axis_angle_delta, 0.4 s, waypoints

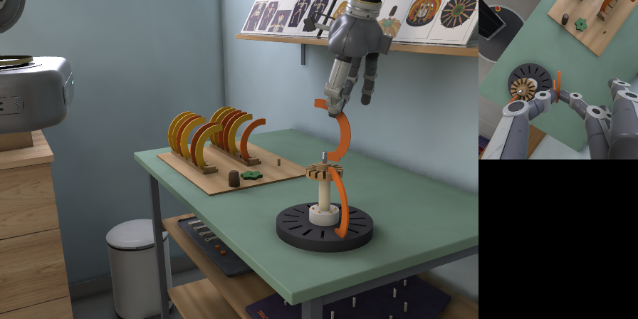R 658 90 230, -12 26 -96, 70 70 10, 0, tips 0 -13 176, 30 99 175, 0 9 178, -30 95 176. Base. Camera 232 -800 414, 23 93 -29, 97 -25 -3

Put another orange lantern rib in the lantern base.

position: 0.4 -11.2 -4.9; rotation: 0.27 0.10 0.96 4.8; thumb: 0.0 0.6 -0.2; index: 0.0 0.0 0.0; middle: 0.0 -0.9 -0.4; ring: 0.0 0.0 0.0
base: 0.0 0.0 0.0
